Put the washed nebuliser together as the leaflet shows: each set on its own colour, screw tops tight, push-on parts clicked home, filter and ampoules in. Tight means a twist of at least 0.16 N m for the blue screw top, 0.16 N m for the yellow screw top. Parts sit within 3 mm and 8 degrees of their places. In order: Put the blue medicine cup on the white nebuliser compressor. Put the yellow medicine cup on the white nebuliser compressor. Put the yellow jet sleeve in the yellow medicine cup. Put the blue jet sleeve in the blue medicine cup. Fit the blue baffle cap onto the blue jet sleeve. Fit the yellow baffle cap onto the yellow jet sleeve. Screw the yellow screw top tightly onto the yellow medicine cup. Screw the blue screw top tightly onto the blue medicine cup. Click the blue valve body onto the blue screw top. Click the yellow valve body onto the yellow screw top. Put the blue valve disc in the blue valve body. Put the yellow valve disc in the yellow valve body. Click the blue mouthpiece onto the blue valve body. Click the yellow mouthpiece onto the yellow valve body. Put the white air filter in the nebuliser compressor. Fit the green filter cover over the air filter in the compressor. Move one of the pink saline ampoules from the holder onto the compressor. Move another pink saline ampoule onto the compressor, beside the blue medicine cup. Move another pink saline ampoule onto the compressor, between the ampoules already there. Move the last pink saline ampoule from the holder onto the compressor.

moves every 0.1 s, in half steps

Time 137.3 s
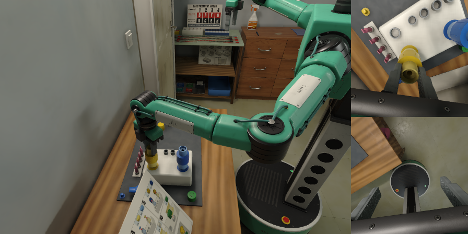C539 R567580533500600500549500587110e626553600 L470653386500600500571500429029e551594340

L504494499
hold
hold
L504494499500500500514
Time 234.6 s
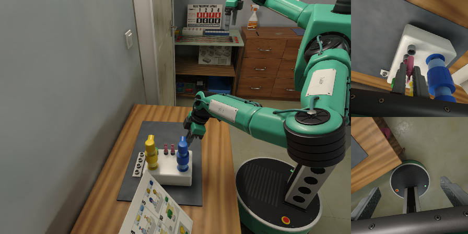C539 R567580533500600500549500587110e626553600 L505660401466594496511500401012e566579326

hold
hold
L504506499500502502500
L504516499
L504518501502502500500
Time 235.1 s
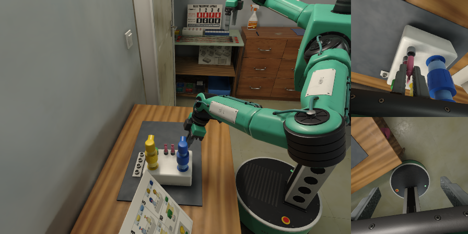C539 R567580533500600500549500587110e626553600 L505662400466594496510500401012e566579326

L502516502
L502516502
L504518499
L504516499
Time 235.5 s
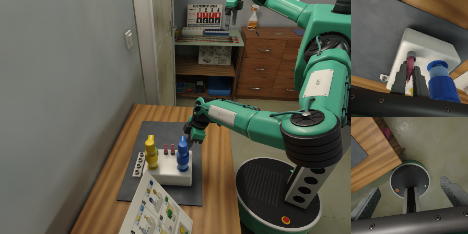C539 R567580533500600500549500587110e626553600 L505666401466594497510500400012e566580327

L502512502
L502506502
hold
hold
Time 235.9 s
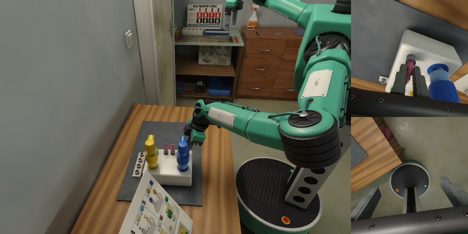C539 R567580533500600500549500587110e626553600 L505668401466594497510501400012e565581327

L502500500498500500507
hold
L502498500500500500500
hold
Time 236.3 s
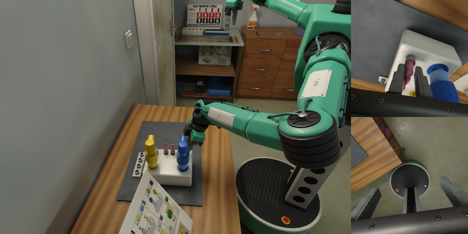C539 R566580533500600500549500587110e626553600 L505668400466594497510500400019e565581327

L504480501
L502454502
L515438506499500496504
L541440514500500490500
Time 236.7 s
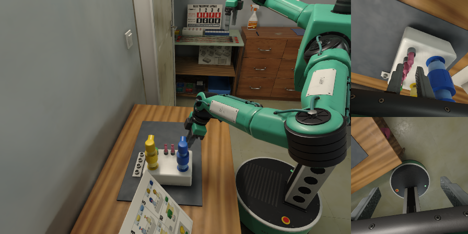C539 R567580533500600500549500587110e626553600 L506660401467594497510500400023e567579326

L562448521502500484521
L572456523503500479500
L579462524502500475521
L581464526502500475500
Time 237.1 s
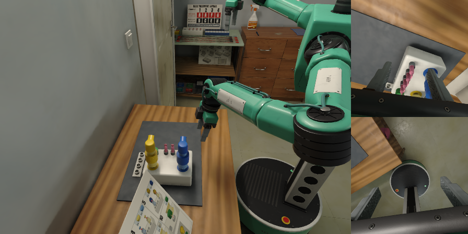C539 R567580533500600500549500587110e626553600 L522650406482598499510500400065e569576324

L579466526502500475505
L575468525503500477500
L562474521501500482500
L545482515500500488500
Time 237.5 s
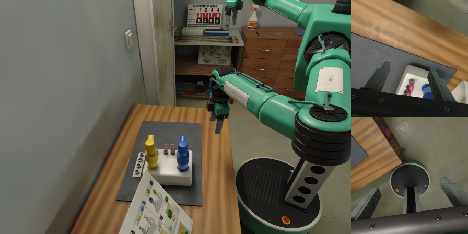C539 R567580533500600500549500587110e626553600 L536644411497600500510500400070e569576324

L528490510501500492500
hold
L506498501
hold
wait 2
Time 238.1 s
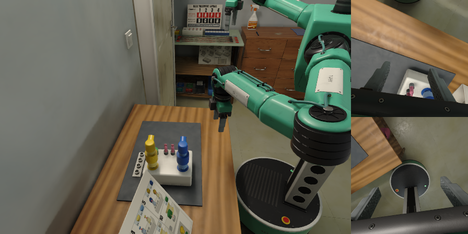C539 R567580533500600500549500587110e626553600 L538644411499600500510500400070e568576325

L519498465500500500515
L533498428500500500529e577456460
L541496413e598444456
L542496419500500500512e596446465
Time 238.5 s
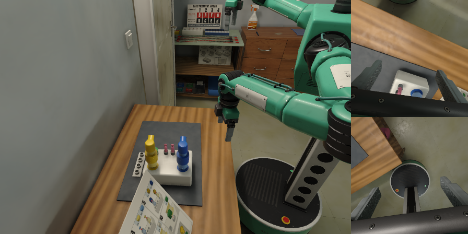C539 R567580533500600500549500587110e626553600 L544644400499600500510501400099e583568318

L536498430
L526498447500500500503
L515498465
L509498480
